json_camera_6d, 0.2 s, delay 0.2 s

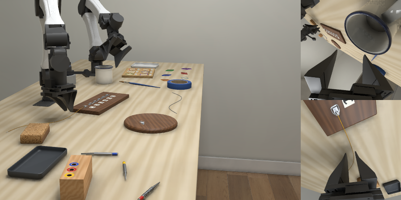R -285 28 1429, 1 98 19, 87 9 -49, 24. L -187 -180 1935, 18 79 -59, 63 37 68, 75. Camera 432, 1 -97 -26
{"right": {"position": [-0.285, 0.028, 1.429], "rotation": [0.501, -0.165, 0.849, 0.865, 0.087, -0.494], "gripper": 0.024}, "left": {"position": [-0.187, -0.180, 1.935], "rotation": [-0.755, 0.496, 0.429, 0.631, 0.371, 0.681], "gripper": 0.075}}

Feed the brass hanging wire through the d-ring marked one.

{"right": {"position": [-0.281, 0.037, 1.425], "rotation": [0.503, -0.134, 0.854, 0.864, 0.075, -0.498], "gripper": 0.024}, "left": {"position": [-0.187, -0.179, 1.935], "rotation": [-0.755, 0.496, 0.430, 0.632, 0.371, 0.681], "gripper": 0.075}}
